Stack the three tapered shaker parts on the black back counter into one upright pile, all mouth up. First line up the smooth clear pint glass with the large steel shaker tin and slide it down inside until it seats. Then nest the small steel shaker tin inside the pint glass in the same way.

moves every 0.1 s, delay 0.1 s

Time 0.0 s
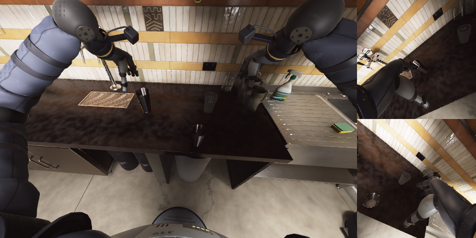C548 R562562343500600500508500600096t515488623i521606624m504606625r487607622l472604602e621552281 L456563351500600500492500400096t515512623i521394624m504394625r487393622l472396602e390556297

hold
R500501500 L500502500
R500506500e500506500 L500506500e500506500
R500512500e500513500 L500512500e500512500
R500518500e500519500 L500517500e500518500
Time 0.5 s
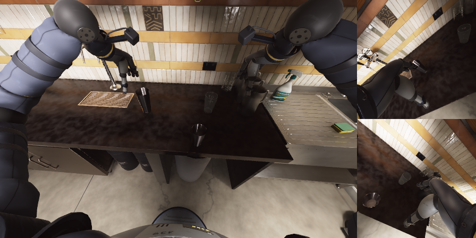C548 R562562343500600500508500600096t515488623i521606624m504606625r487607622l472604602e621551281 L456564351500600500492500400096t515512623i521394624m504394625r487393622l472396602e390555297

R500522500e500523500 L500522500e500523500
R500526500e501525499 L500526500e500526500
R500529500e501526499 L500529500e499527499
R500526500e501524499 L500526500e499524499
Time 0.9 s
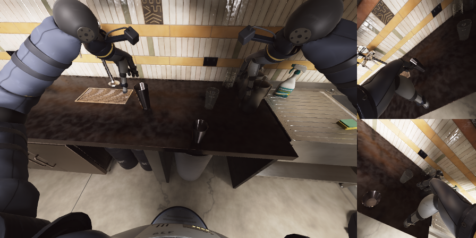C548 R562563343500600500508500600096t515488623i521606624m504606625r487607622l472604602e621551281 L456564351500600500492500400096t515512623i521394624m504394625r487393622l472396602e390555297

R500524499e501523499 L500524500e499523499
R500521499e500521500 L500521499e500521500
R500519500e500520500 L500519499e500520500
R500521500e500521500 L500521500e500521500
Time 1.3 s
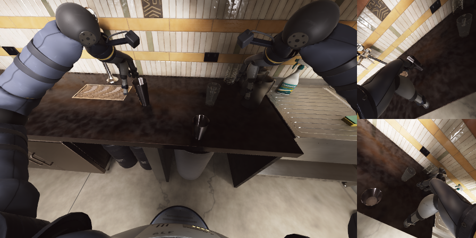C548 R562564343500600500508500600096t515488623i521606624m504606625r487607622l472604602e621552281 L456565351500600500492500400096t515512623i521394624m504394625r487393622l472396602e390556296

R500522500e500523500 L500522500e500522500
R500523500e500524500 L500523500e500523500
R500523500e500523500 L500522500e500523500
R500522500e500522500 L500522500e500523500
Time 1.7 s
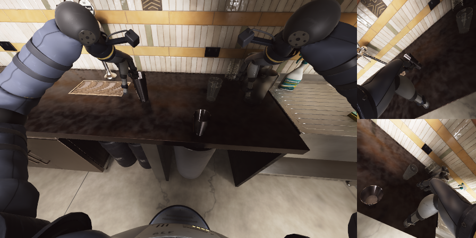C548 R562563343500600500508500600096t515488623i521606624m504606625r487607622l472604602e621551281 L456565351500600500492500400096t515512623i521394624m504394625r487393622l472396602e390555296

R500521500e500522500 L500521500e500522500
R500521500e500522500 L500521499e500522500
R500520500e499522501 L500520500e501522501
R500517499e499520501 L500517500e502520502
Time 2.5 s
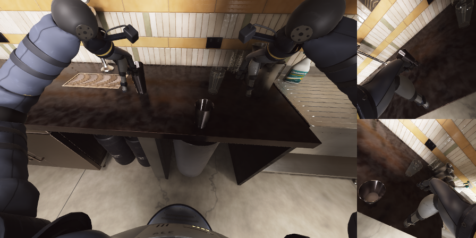C548 R562561343500600500508500600096t515488623i521606624m504606625r487607622l472604602e621552281 L456563351500600500492500400096t515512623i521394624m504394625r487393622l472396602e390555297

hold
hold
hold
Lr500501500
Li501500500m501500500r500518501l500505503
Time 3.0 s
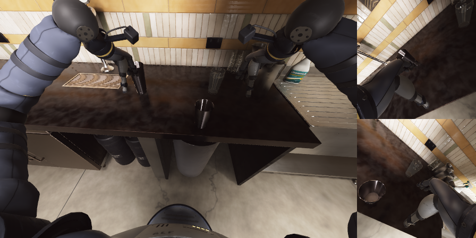C548 R562562343500600500508500600096t515488623i521606624m504606625r487607622l472604602e621552281 L456563351500600500492500400096t515512623i521394624m504394625r487393622l472396602e390556297

Li502500500r501547490l503533506
Li502500500m502500500r502562461l507560489
Lr502542450l507556459
Lr501515459l502527455
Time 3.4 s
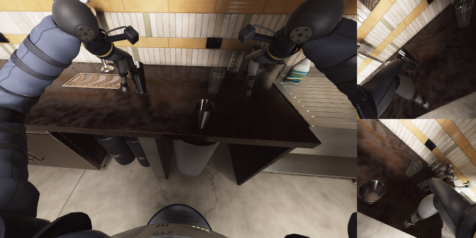C548 R562562343500600500508500600096t515488623i521606624m504606625r487607622l472604602e621552281 L456563351500600500492500400096t515512623i523395624m505394625r488444608l476434607e390556297

L500500500l501504471
Ll500498490
L501500501
R504501499 L506500504
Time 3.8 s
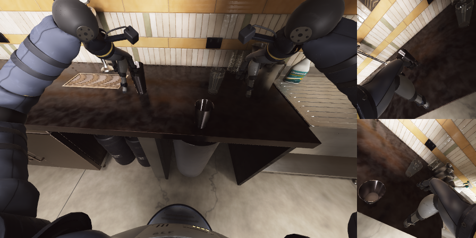C548 R562562343500600500508500600096t515488623i521606624m504606625r487607622l472604602e621552281 L456563351500600500492500400096t515512623i523394624m506394625r490459567l478461561e390556297

R509501498 L512500508
R515501497 L521500513500500499500
R519500496 L529500517501499497500
R523500496 L534500521502497492500
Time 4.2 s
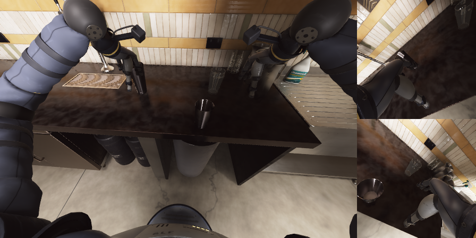C548 R565562342500600500508500600096t515488623i521606624m504606625r487607622l472604602e623552279 L461563354501600500492500400096t515512623i523394624m506394625r490459567l478461560e395555300

R525500495 L537500524503495486500
R525500495 L538501526503495483500
R524500495 L539501526504495483500
R521500496 L539501526504494483500
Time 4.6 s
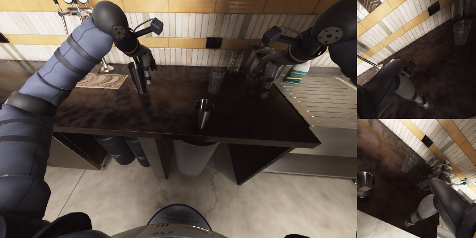C548 R575562340500600500508500600096t515488623i521606624m504606625r487607622l472604602e628553272 L477563364518598503498504400096t515512623i523394624m506394625r490459567l478461560e405558307

R517500496 L539502526504494482500
R513500497 L540502526504494482500
R508500499 L539502526504494483500e523512508
R504500500 L539502526504494483500e524512507
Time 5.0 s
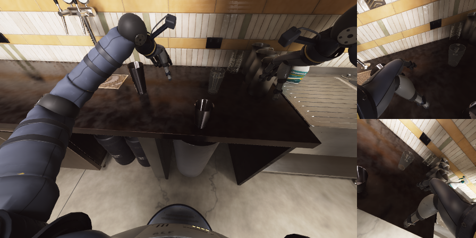C548 R583562339500600500508500600096t515488623i521606624m504606625r487607622l472604602e631554266 L494564376541591510508508401096t515512623i523394624m506394625r490459567l478461560e415564312

L539503526504494482500e525514506
L540503525504494482500
L540504525504494482500
L540504526504494482500
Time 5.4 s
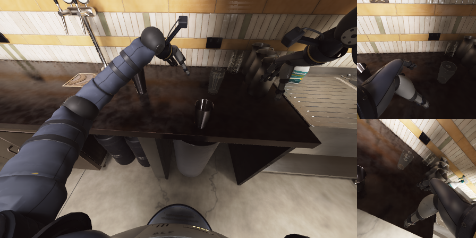C548 R584562339500600500508500600096t515488623i521606624m504606625r487607622l472604602e632554265 L512564387561577519519509402096t515512623i523394624m506394625r490459567l478461560e427568315

L540505526504494483500
L540505526504494483500
L540506525504494482500
L537507523504494483500
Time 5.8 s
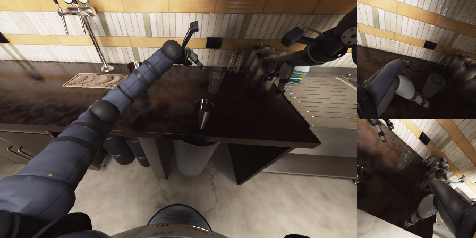C548 R584562339500600500508500600096t515488623i521606624m504606625r487607622l472604602e632554265 L530565398576559527529508404096t515512623i523394624m506394625r490459567l478461560e442574316

L532507520503495486500t500498501i500501501m500502500
L526507517502496489500t500496501i500504501r501500499l501500499e529499497
R500499499 L521508514502497492500t500499500i500502500e522494498
L514507510e515493499
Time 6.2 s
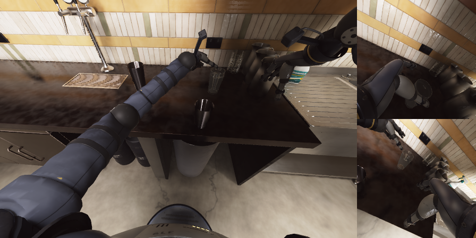C548 R584562339500600500508500600096t515488623i521606624m504606625r487607622l472604602e632554265 L544568407585541534536504407096t515510624i523397625m506395625r490459566l478461560e457576315

L509506506e511494500
L504505503e504496500
L502504501e500496501
L499501501
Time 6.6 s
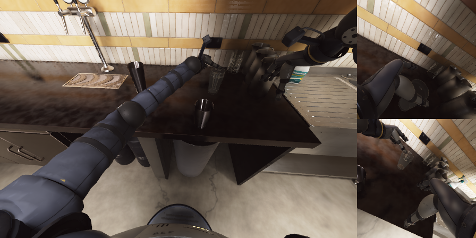C548 R584562339500600500508500600096t515488623i521606624m504606625r487607622l472604602e632554265 L549571410585538536537504407096t515510623i523401626m506396625r491459566l479461559e462574315

hold
R500500500
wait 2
L499502499
L498504499e496501500
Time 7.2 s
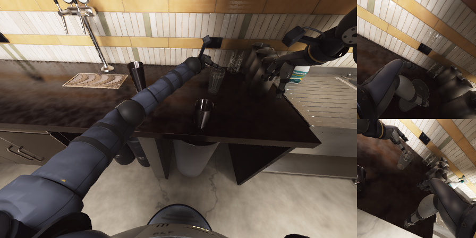C548 R584562339500600500508500600096t515488623i521606624m504606625r487607622l472604602e632554265 L549571411585538536538504407096t515510623i523401626m506396625r491459566l479461559e462573315

L500508500e498499501
L505510502e503497499
L512518504e513496498
L517525506t500498501i501497499m500502500e521492497
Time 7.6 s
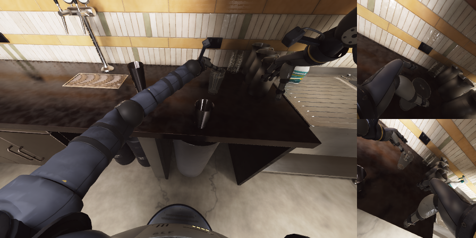C548 R584562339500600500508500600096t515488623i521606624m504606625r487607622l472604602e632554265 L550574411585538536538504407096t515511623i523401626m506396625r491459566l479461559e462573315

L516524507e524490496
L511516505t500495501i501498499m500503500e520492496
L506511503t500495501i500497499m500501500e514495496
L503507502t500491502i500499500m500503501r499500498l500500499e510496497
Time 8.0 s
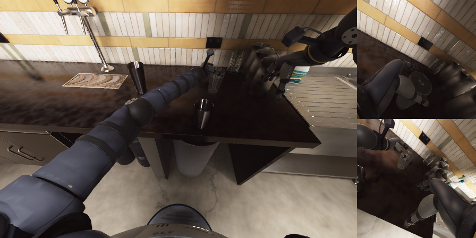C548 R584562339500600500508500600096t515488623i521606624m504606625r487607622l472604602e632554265 L556583413585537536537504407093t515508624i524401626m506398625r491459566l479461559e470570313

L502504501t500495500i500500499m500507500r499500500l500500501e506497498
L502503501t500491499i500506499m500512500r500500501l500500501e505497498
L501502501t500505499i500507499m500511500e503498498
Li500508499m500499500e502498500
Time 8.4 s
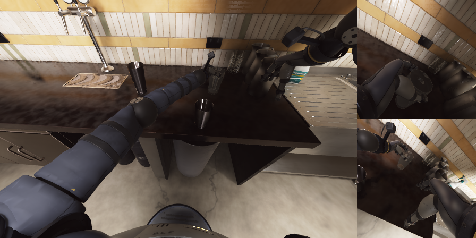C548 R584562339500600500508500600096t515488623i521606624m504606625r487607622l472604602e632554265 L557586414585537536537504407080t516500625i523404626m506405625r490460566l479461560e474568313

Lt499495501i500498500m500501500
Lt500485501i500499501m500503500r500500498l500500498
Lt500479500i500504501m500508499r500500497l501500497
Lt500482500i500507501m500510499
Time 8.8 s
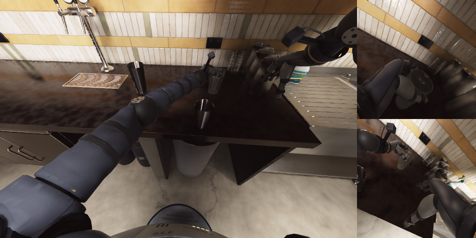C548 R584562339500600500508500600096t515488623i521606624m504606625r487607622l472604602e632554265 L557586414585538536537504407079t515500625i524406626m506407626r490459566l479461559e475568312

L499497500i499508501m500511499r500500497l501499497
L499493500500499499500r500500497
L497487500t501483500r500500497l500500498
L493479499t503483500i500506500r500500497l500500498e486489507
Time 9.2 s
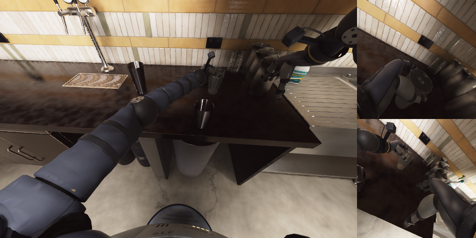C548 R584562339500600500508500600096t515488623i521606624m504606625r487607622l472604602e632554265 L557585414585537537538504408077t514499625i523407626m506407625r490459562l479460556e474568312

L487472498e476485509
L479469498500499500500r500499497l500499498e470488510
L471467499500497500500
L463466499500496500500
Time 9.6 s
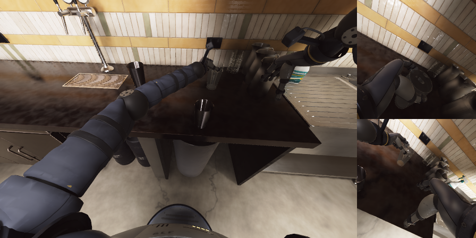C548 R584562339500600500508500600096t515488623i521606624m504606625r487607622l472604602e632554265 L552575414585537538539504408077t514499624i523407626m506407625r491459559l479460553e465563316

L458466498500495500500t503483501r499499499l500499499
L455469498500494500500
L454471498500494500500e461490501
L453474499500494500500i500506501r500499499l500500499e460488498
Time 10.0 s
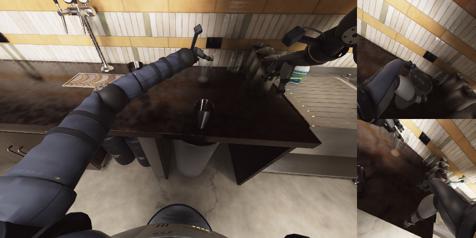C548 R584562339500600500508500600096t515488623i521606624m504606625r487607622l472604602e632554265 L535562414582537544546504411077t515499625i523407626m506407625r490458557l478459552e448559318

L452476499500494500500e462488497
L451477499500494500500e464492495
L451477499500494499500e466491494
L450479498500494500500e466491492
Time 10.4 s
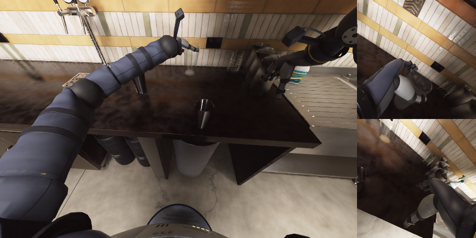C548 R584562339500600500508500600096t515488623i521606624m504606625r487607622l472604602e632554265 L515551414577537552554504416077t515499625i523407626m506407625r490457556l478459551e432555317

L450479498501494500500e469492492
L450481498500494500500e468493489
L450482499500494500500e471493489
L449482499500494500500e472493488
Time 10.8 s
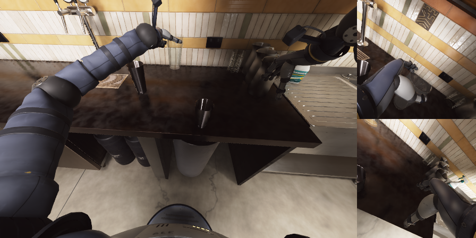C548 R584562339500600500508500600096t515488623i521606624m504606625r487607622l472604602e632554265 L493543414572537559562504422077t515499625i523407626m506407625r490457556l478459551e418552313

L449485499500494500500e474494488
L449483498500494500500
L449485498500493500500
L449487498500493500500
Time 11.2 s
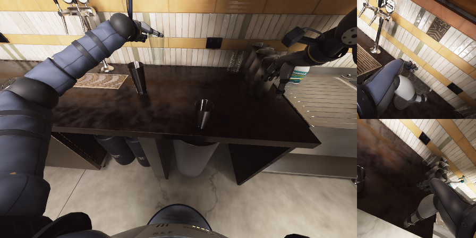C548 R584562339500600500508500600096t515488623i521606624m504606625r487607622l472604602e632554265 L471537414566537565569504427077t515499625i523407626m506407625r490457556l478459551e407549308

L451490499500494500500e480496487
L455492499500495500500e480496485
L461497499500496500500
L469501499500497500500
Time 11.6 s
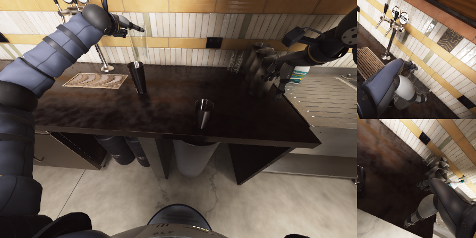C548 R584562339500600500508500600096t515488623i521606624m504606625r487607622l472604602e632554265 L450533414560537571575504434077t515499625i523407626m506407625r490457556l478459551e398548302

L478506499500498500500
L488508499
L494509499
L498506499
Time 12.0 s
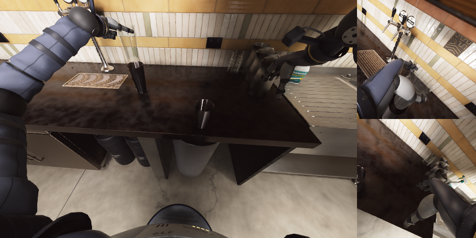C548 R584562339500600500508500600096t515488623i521606624m504606625r487607622l472604602e632554265 L440535414558537572577504436077t515499625i523407626m506407625r490457556l478459551e394550299

hold
L500499499
hold
hold
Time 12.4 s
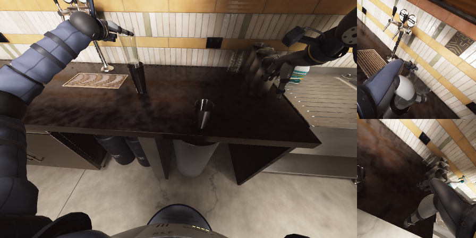C548 R584562339500600500508500600096t515488623i521606624m504606625r487607622l472604602e632554265 L439537414558537572577504436077t515499625i523407626m506407625r490457556l478459551e393551299

hold
hold
hold
L501498498
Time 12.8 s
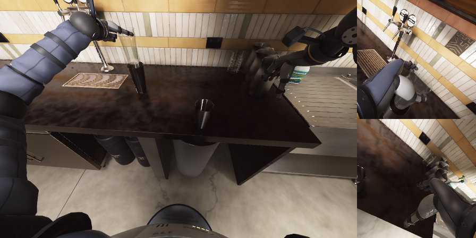C548 R584562339500600500508500600096t515488623i521606624m504606625r487607622l472604602e632554265 L439537414558537572577504436077t515499625i523407626m506407625r490457556l478459551e393551299

hold
hold
hold
L500502499501500500500
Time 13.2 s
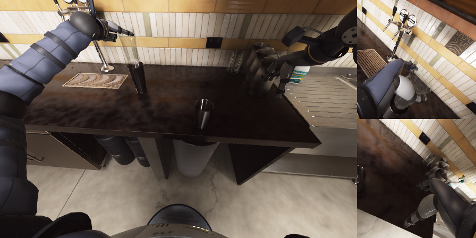C548 R584562339500600500508500600096t515488623i521606624m504606625r487607622l472604602e632554265 L440537414558537572577504436077t515499625i523407626m506407625r490457556l478459551e393551299

L500507499501500501500
L500513499
L500518499
L500523499e496508497
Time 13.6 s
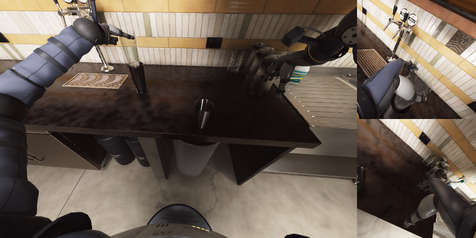C548 R584562339500600500508500600096t515488623i521606624m504606625r487607622l472604602e632554265 L439541414558537573577505436077t515499625i523407626m506407625r490457556l478459551e392553298

L500527499e496508496
L500530499
L500532499
L500530500
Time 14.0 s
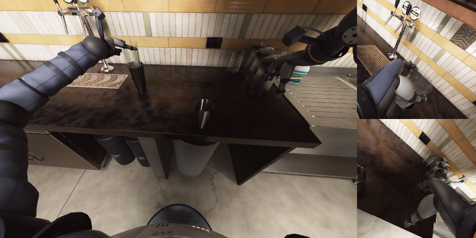C548 R584562339500600500508500600096t515488623i521606624m504606625r487607622l472604602e632554265 L439553414558537573577505436077t515499625i523407626m506407625r490457556l478459551e390557297

L500527499
L500523499
L500519499
L500516499
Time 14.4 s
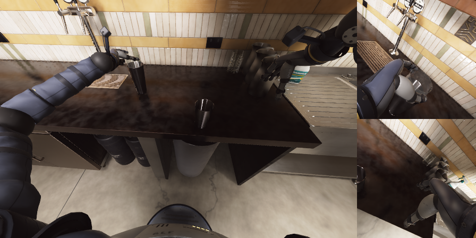C548 R584562339500600500508500600096t515488623i521606624m504606625r487607622l472604602e632554265 L439565414558537573577505436077t515499625i523407626m506407625r490457556l478459551e390563295

L501512499
L500509499e500501500
L500507499t504483501m500510500
L500505499
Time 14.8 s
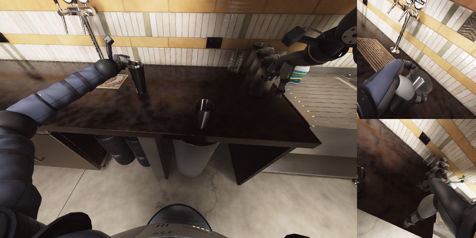C548 R584562339500600500508500600096t515488623i521606624m504606625r487607622l472604602e632554265 L439571414558537573577505436077t515499625i523407626m506407625r490457556l478459551e390566295

L500504499
Lt501483500
L500502500
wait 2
L500501500t500492501i500503501m500505500
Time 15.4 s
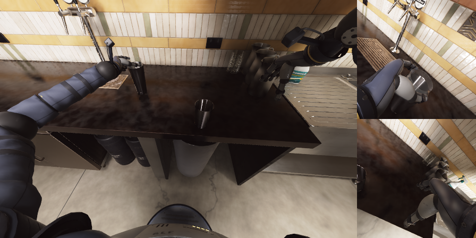C548 R584562339500600500508500600096t515488623i521606624m504606625r487607622l472604602e632554265 L439572414558537573577505436077t517499625i524406626m506407626r490457556l478459551e390566295

L500499500t499500500i499500500m500501500
L500497500t500502500i500499500m500499500
L500496500t500502500i500497500m500497500
L500496500t500503500i500496500m500496500
L500496500t500507499i500492499m500491500r500501502l500501501
